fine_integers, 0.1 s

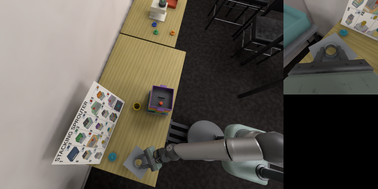R 682 298 92, 61 51 -60, 64 -77 0, 45. Base. Camera 743 153 906, 5 -29 -96, -96 -28 4
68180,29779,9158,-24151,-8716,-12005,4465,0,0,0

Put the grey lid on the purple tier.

68083,28875,14275,-24342,-8419,-12101,3467,22,1,0
